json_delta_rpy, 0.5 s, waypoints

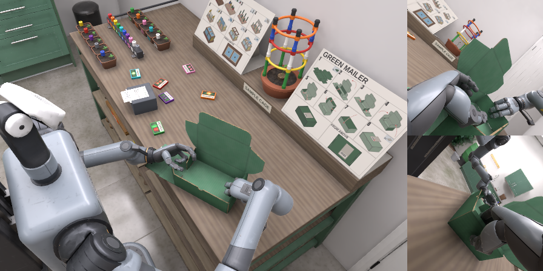R 553 -117 842, 21 33 -92, -51 84 18, 10, tips 18 43 120, 26 70 124, 6 69 124, -13 42 60. L 454 79 878, 29 -96 -2, -95 -28 -14, 49, tips 20 -15 124, 27 -81 125, 6 -81 124, -13 -41 65. Base. Camera 144 -531 1819, 35 56 -75, 86 -51 2

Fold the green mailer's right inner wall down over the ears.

{"right": {"position": {"x": 0.1, "y": 2.7, "z": -11.1}, "rotation": {"roll": -0.1, "pitch": 0.7, "yaw": -0.1}, "grip": 0.00, "thumb": {"thumb_x": 2.1, "thumb_y": 20.0, "thumb_z": -9.0}, "index": {"index_x": -1.0, "index_y": -13.2, "index_z": -3.1}, "middle": {"middle_x": 0.0, "middle_y": -12.2, "middle_z": -4.0}, "ring": {"ring_x": 0.0, "ring_y": 0.9, "ring_z": -2.9}}, "left": {"position": {"x": 1.9, "y": 0.0, "z": -7.3}, "rotation": {"roll": -0.7, "pitch": 0.8, "yaw": 0.0}, "grip": 0.54, "thumb": {"thumb_x": -2.2, "thumb_y": 1.9, "thumb_z": -0.2}, "index": {"index_x": -0.1, "index_y": 0.2, "index_z": 0.0}, "middle": {"middle_x": 0.0, "middle_y": -0.7, "middle_z": 0.0}, "ring": {"ring_x": 0.0, "ring_y": 0.0, "ring_z": 0.1}}}
